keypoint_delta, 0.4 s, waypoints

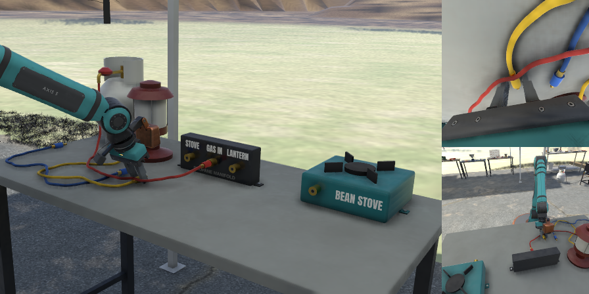R -226 506 1445, 26 90 35, -81 0 58, 28. Base. Camera 521, 1 27 96, 100 -3 0

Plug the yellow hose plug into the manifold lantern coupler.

R500500500477501517522500484
